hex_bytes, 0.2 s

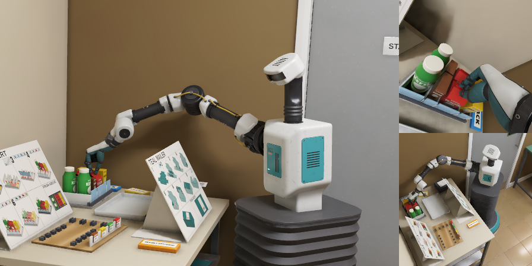R -411 495 2188, -10 99 6, -97 -11 23, 1, tips 14 37 125, 24 53 127, 7 54 126, -10 41 60, -22 40 54. Base. Camera 1470, 1 14 99, 100 -5 0

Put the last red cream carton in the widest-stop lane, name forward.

800800800800800800F057FE7C07FE8058498048028397FD8017FE7F4800800800800800800
